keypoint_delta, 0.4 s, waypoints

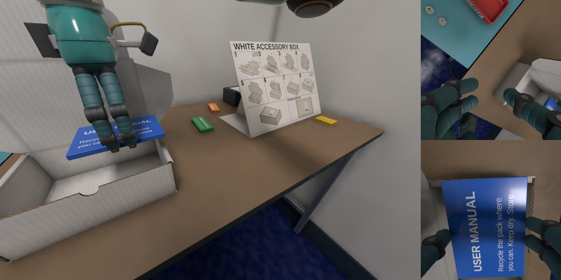R -152 110 211, -1 100 1, 49 1 -87, 85, tips 0 -55 146, 12 47 146, -12 47 146. L -435 16 7, 12 90 41, 35 -42 83, 29, tips 0 23 146, 12 -22 146, -12 -22 146. Base. Head -28 33. Camera 1045, 0 55 84, 100 0 0

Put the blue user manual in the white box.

R454548486503500487495501515t500511501i500491500m500492500 L500501500502497505499501497t500500500i500501500m500501500 B499500500 E504500
